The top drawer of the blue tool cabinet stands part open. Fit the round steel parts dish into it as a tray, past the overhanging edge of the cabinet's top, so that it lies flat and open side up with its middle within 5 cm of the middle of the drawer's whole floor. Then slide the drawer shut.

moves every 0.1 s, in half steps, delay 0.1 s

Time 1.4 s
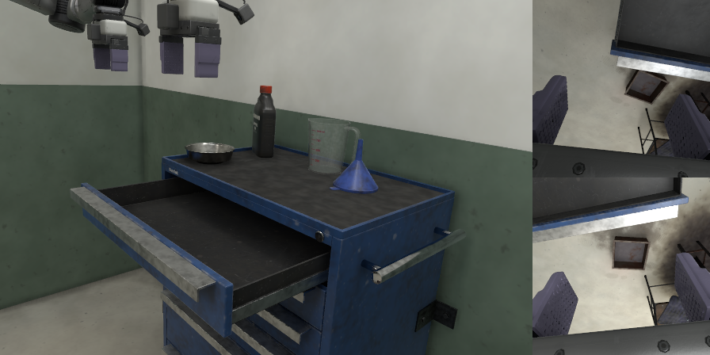C515 R470506425500600500568500427094e449433350 L403509515500600500568500427094e350470576

hold
R498504507503502500500
R495510519508506501500
R489522540515512503500
R484530562524518504460
R479540582528522506460
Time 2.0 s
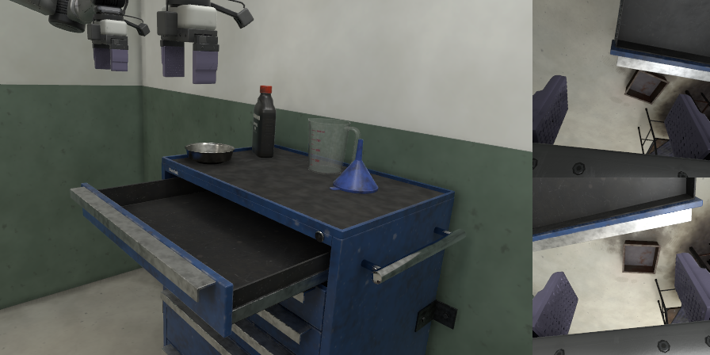C515 R468509430499600508563506423094e449440350 L403509514500600500568500427094e350470576

R478542593528526506460
R477544601525528508500
R479542605522530508500
R479542607516530507460
R478542606512530508460
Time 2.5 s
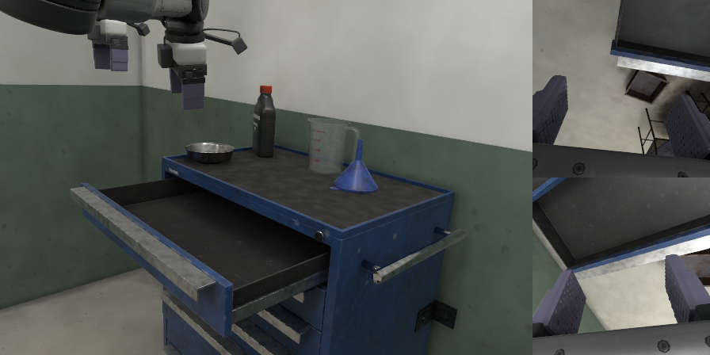C515 R463519455498595530542528414073e449480359 L403509515500600500568500427094e350470576

R479540607509530508461
R479540605505530506500
R482540605502530506500
R482542605499530506500
R484540604498530504500e480560609
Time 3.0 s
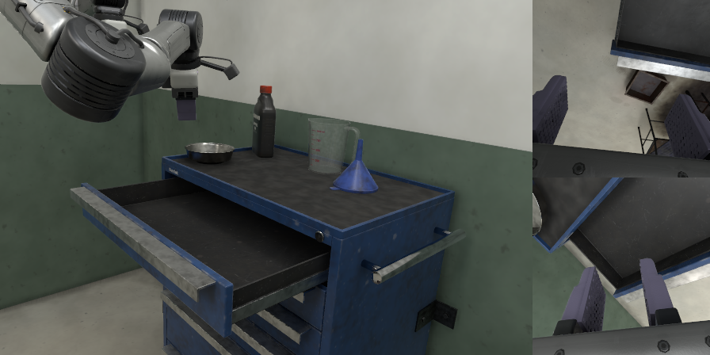C515 R458530482500594535516534407032e448505385 L403509515500600500568500427094e350470576

R484540604498530504500e474554611
R484542601498530504500
R486544599497530503500
R487546601498530501500
R488548603498530501500
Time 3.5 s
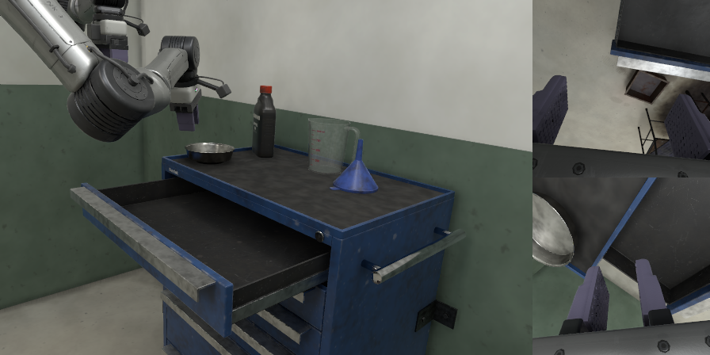C515 R454541509506595531490532406029e442517413 L403509514500600500568500427094e350470576

R491552597501530502500e460518597
R495554595504530502500e470504586
R496552578504526502500e491490564
R501540556504520499500e507482543
R504524527e509488521
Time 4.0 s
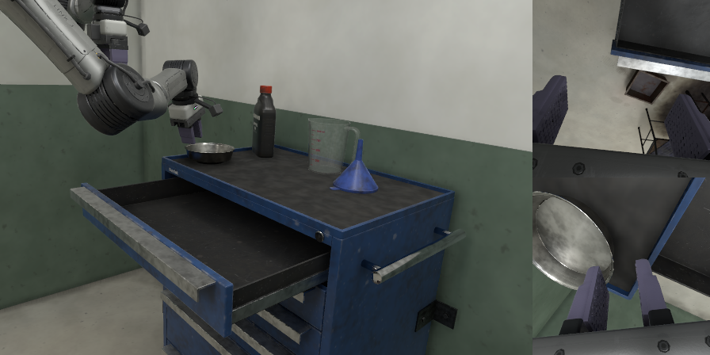C515 R452554532512594531466533412029e436519436 L403509515500600500568500427094e350470576

R502512509503504500500e505494506
hold
hold
hold
hold
R504510505
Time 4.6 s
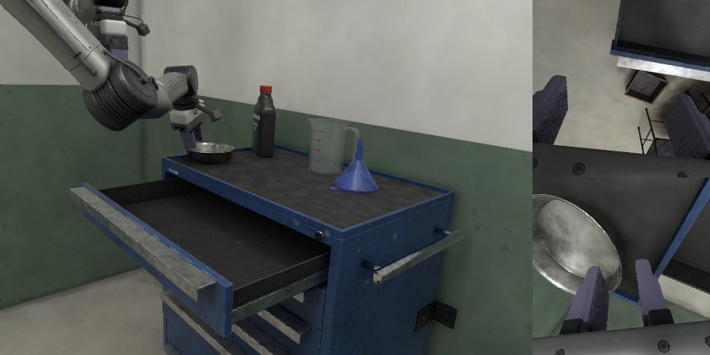C515 R452556535513594532463534413029e437517439 L403509515500600500568500427094e350470576

R506524511
R508540516
R509550521500500500485
R508546519
R506534513
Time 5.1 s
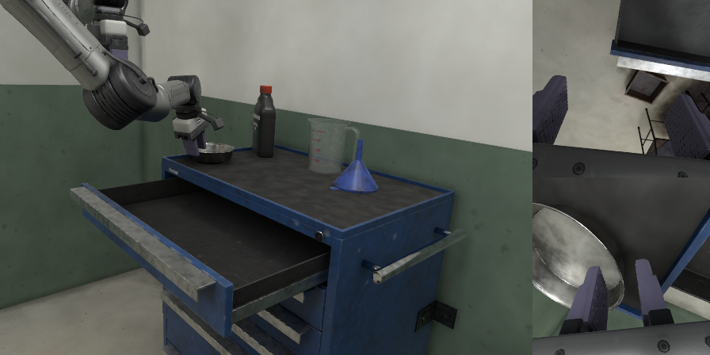C515 R454563537513594531464534413029e435517442 L403509515500600500568500427094e350470576

R504516505e504496507
hold
hold
R498500501500500500486
hold
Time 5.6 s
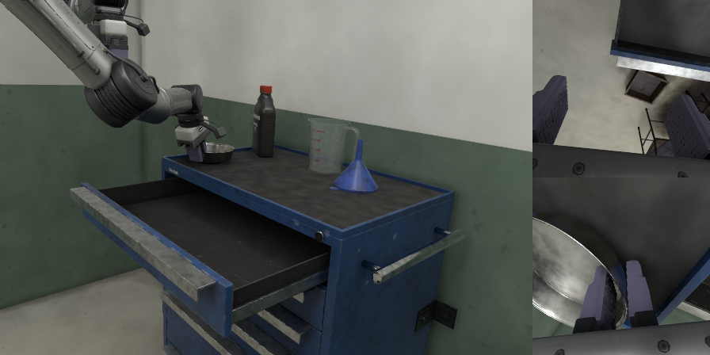C515 R455568539513594532464534413014e435516444 L403509515500600500568500427094e350470576

R499502498
hold
hold
R502494496
R501484494
R499468496
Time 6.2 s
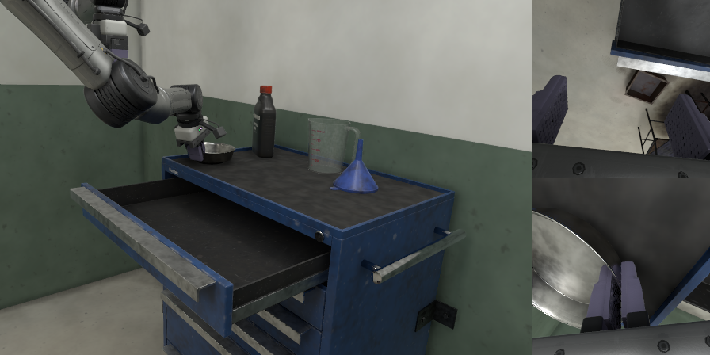C515 R454567539513594531464534413006e435516444 L403509515500600500568500427094e350470576

R499456498
R499458498
R500472497
R500486500
hold
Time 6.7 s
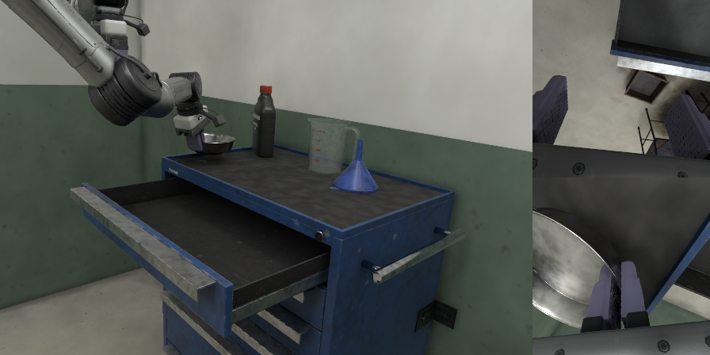C515 R454559538513594531464534413006e438515442 L403509514500600500568500427094e350470576

hold
hold
R498498488502502499500
R500498472502506499500
R499498442502510499500
R500498418500512500500
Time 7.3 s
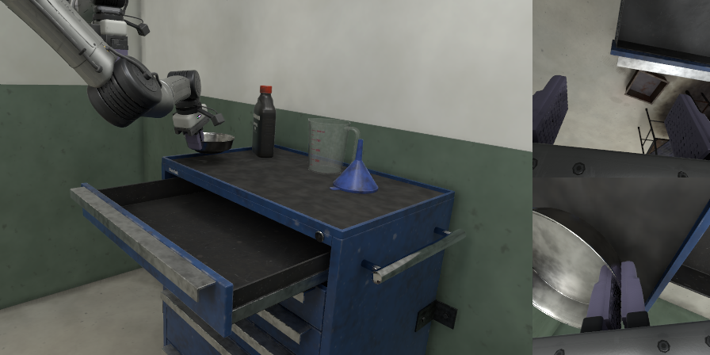C515 R454559535514594531462534414006e438516440 L403509515500600500568500427094e350470576

R498500399500514500500e501522403
R498500390500516500500
R496500387503518500500
R499498388502518499500
R499500388500518500500
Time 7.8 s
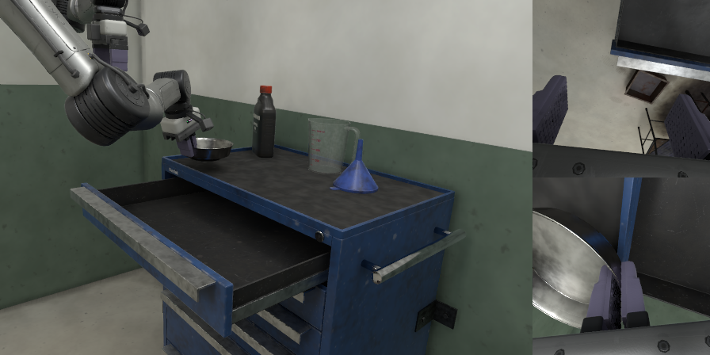C515 R453559511518594529451534420006e439520416 L403509515500600500568500427094e350470576

R497500386500518500500
R497500386500518500500e487486392
R499500385500518500500e484480392
R499504388500518500500
R498512390502516499500
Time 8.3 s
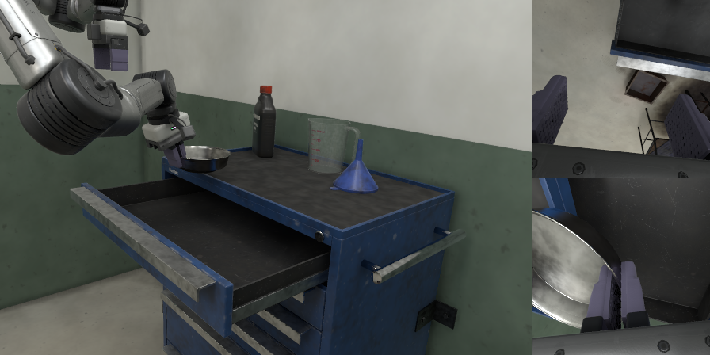C515 R452559481522594526439534429006e437517388 L403509514500600500568500427094e350470576

R499532403502514499500
R498554419500512500500
R498576447500510500500
R500588474
R501594494
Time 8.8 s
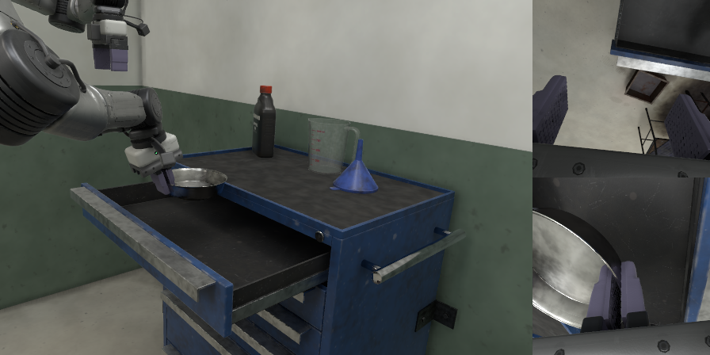C515 R452569459524594523430534437006e432511368 L403509514500600500568500427094e350470576

R505590503
R518570516
R534546529
R543522540
R546512540
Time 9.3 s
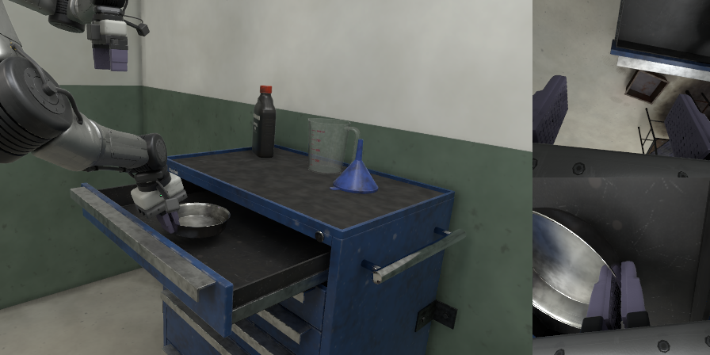C515 R455590461524594523430533437006e428518375 L403509514500600500568500427094e350470576

R543508540
R538510534
R525512524
R512516511499500498519
R503512500
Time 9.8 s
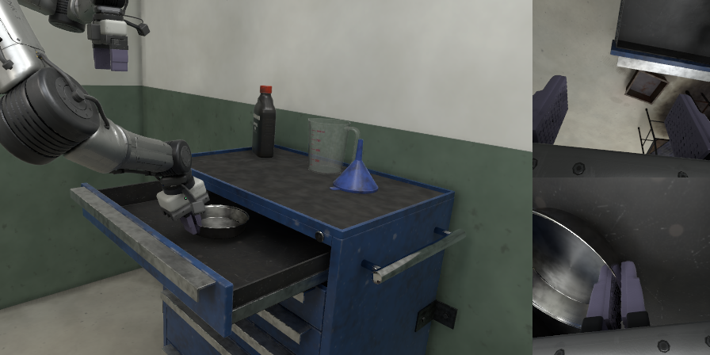C515 R465593470525594523430534437006e431520386 L403509515500600500568500427094e350470576

R502504499
hold
hold
hold
hold
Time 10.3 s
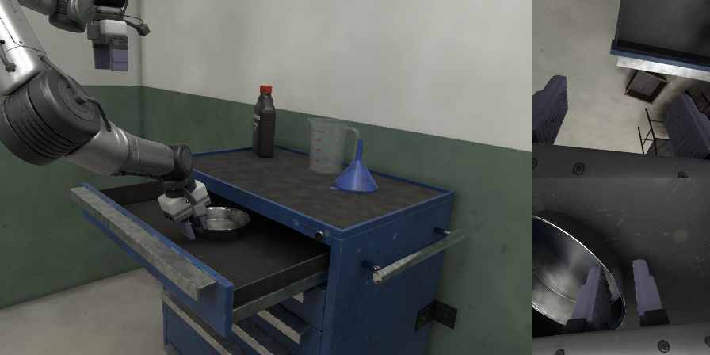C515 R465595470525594522430534437025e431521387 L403509515500600500568500427094e350470576

hold
R496488498
R492472494
R486446486
R480424478e506476454
R465414467500500503500
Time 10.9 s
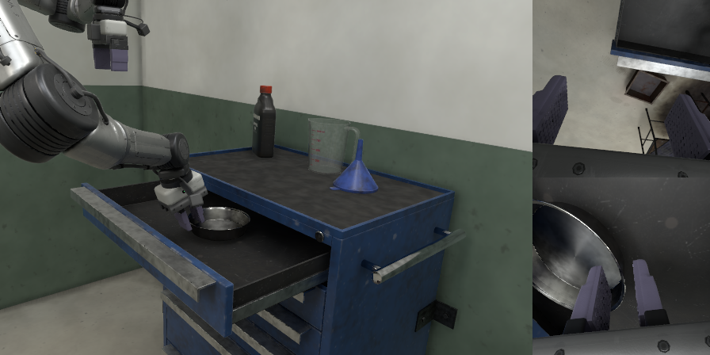C515 R463587468525594522430534437025e431519384 L403509515500600500568500427094e350470576

R451420455497500505475
R432446439492500509500
R421474428489500512500
R412494420486500514500
R412500420487500516500
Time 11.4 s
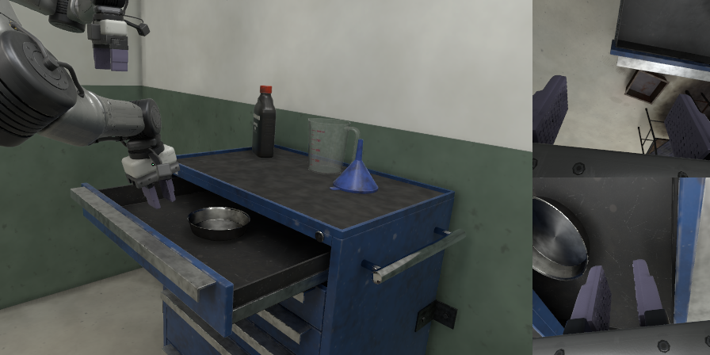C515 R448573454519597517428526435022e432511368 L403509515500600500568500427094e350470576

R413502421487500516500
R414506423486500514500
R423524431487500513500
R439544444490500510500e470498473
R468562470495500507500
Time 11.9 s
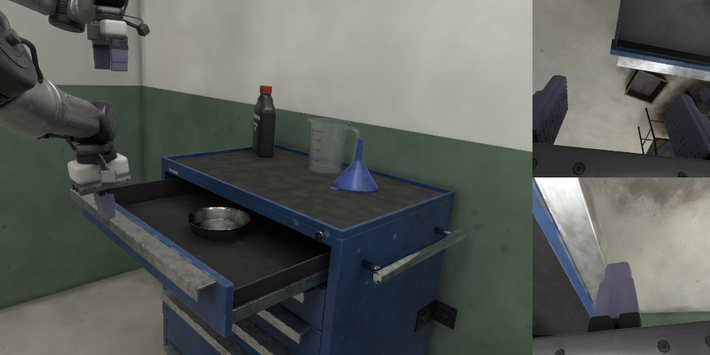C515 R427576435507600506426510433000e427503356 L403509515500600500568500427094e350470576

R495566497
R515548516
R521524519
R513508513
R505502503
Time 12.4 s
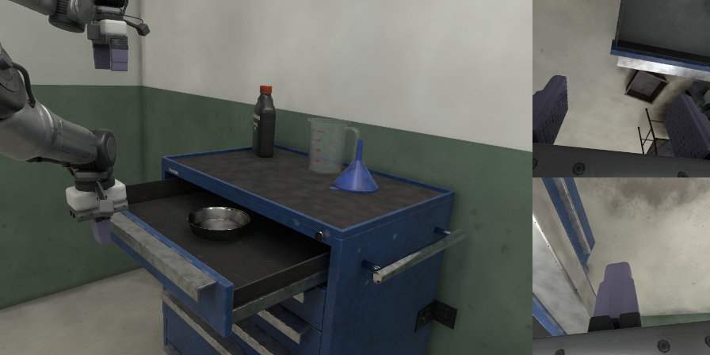C515 R427587435505600505426507433000e423508358 L403509515500600500568500427094e350470576

hold
hold
R507500505
R513500513
R525500524502500499500
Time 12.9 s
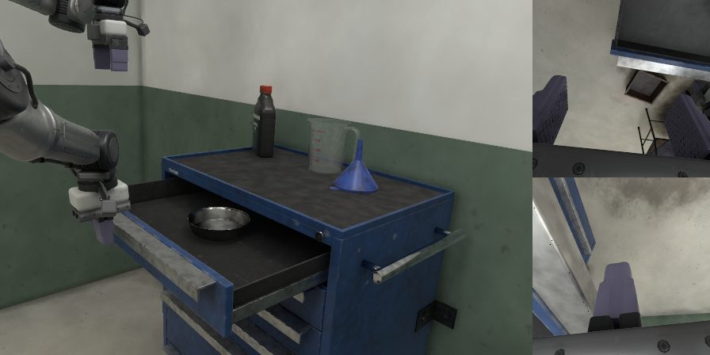C515 R428588436505600505426507433000e423509358 L403509514500600500568500427094e350471576

R535500533505500496500
R552500548506500492500
R573498564511500488500
R586498577511502486500
R590496579513502484500
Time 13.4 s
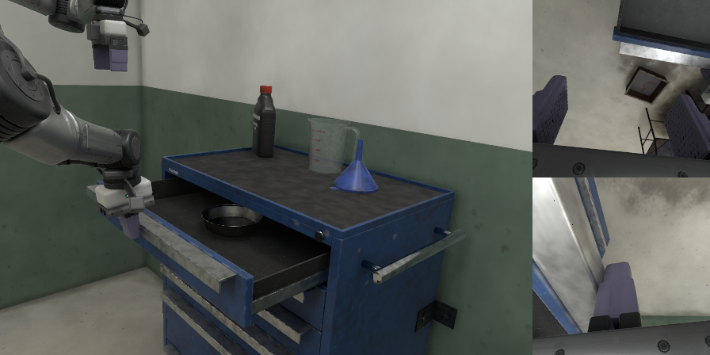C515 R439588447511599510427515433000e426512365 L403509514500600500568500427094e350471576

R588496580514500486500
R587496579514500486500
R585494575514500486500
R581494571511500486500
R568494558511500488500
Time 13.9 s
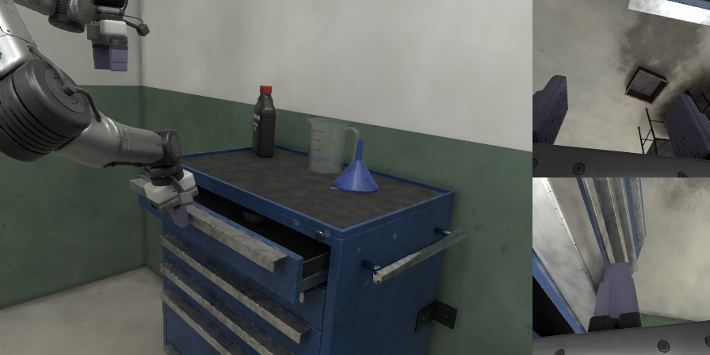C515 R461588466522595521430531436000e431518380 L403509515500600500568500427094e350471576

R554494547508502491500
R535496531e501508527
R522500521503500497500
R518500516
R520500518
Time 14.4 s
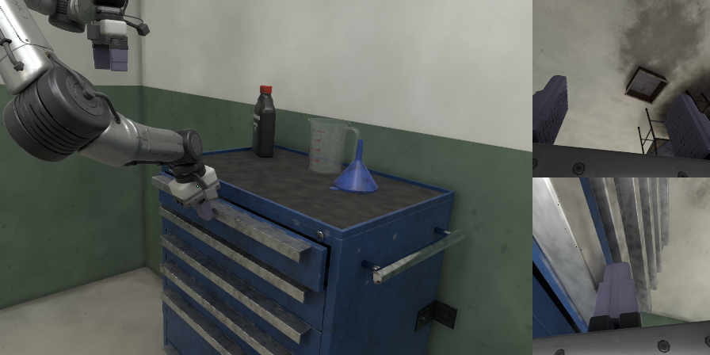C515 R471587475528593525431538438000e433520389 L403509514500600500568500427094e350470576

R520500518
R513500513
R505502503
hold
R500500500
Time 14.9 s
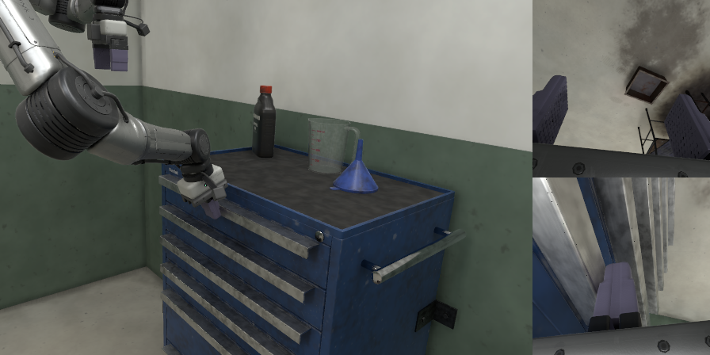C515 R475587478528593525431538438000e435520393 L403509515500600500568500427094e350471576

hold
R499498498500500500540
R492496494500500500540
R482492484500500500540
R465482467498500501540
R451468455498500501540
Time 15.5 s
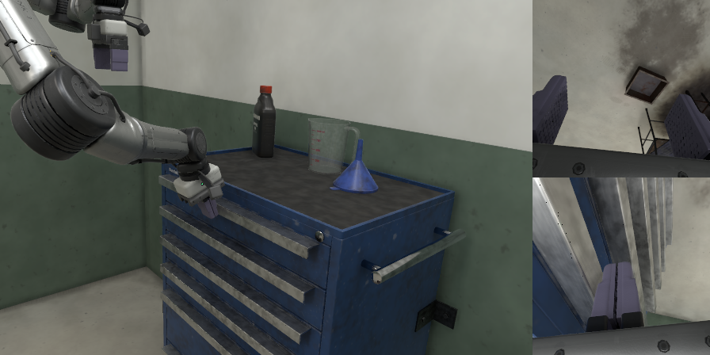C515 R472586476528593526431538438005e434520391 L403509515500600500568500427094e350471576

R446448449500500500540
R447434450500500500540
R452426457500500500540
R461430465500500500540
R474448477500500500540
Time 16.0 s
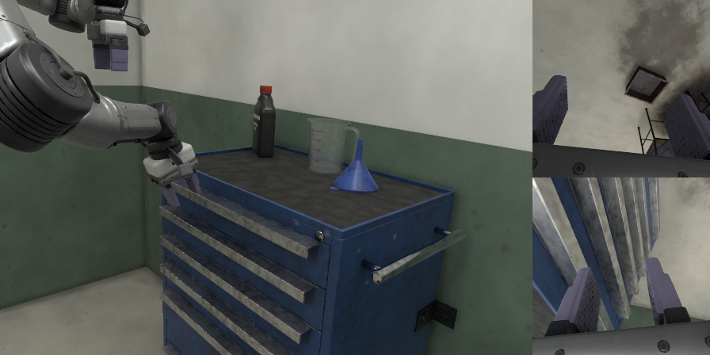C515 R459571464528593525431538438050e433513375 L403509515500600500568500427094e350471576

R484468487500500500540
R493484495
R497494497
hold
hold
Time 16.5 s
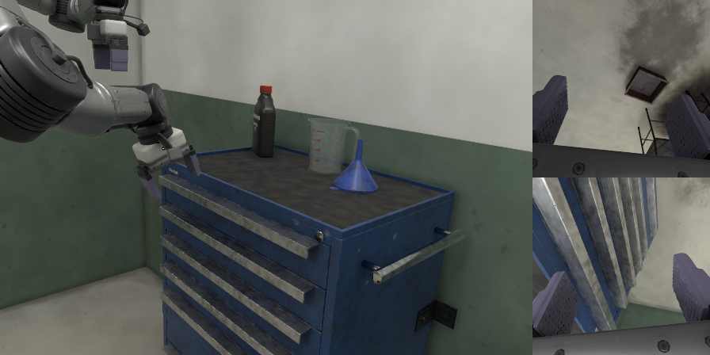C515 R456564462528593525431538438094e434509369 L403509515500600500568500427094e350471576

hold
hold
hold
hold
hold
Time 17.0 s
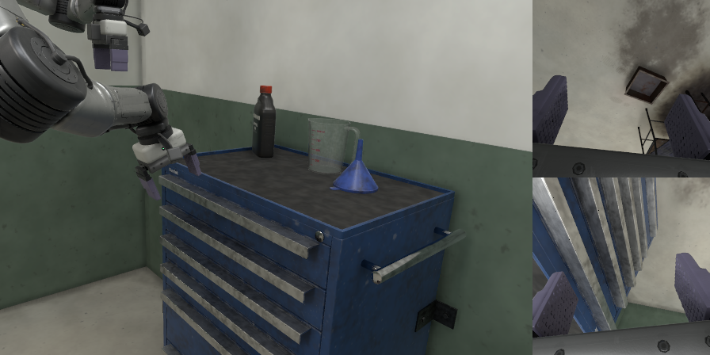C515 R456565462528593525431538438094e434509369 L403509515500600500568500427094e350471576

hold
hold
hold
hold
hold
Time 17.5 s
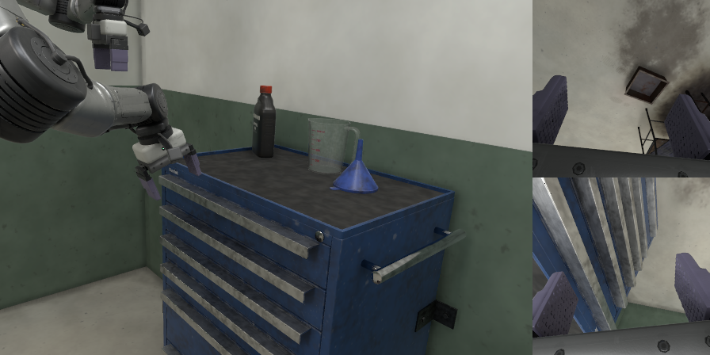C515 R456565462528593525431538438094e434509370 L403509515500600500568500427094e350471576

done
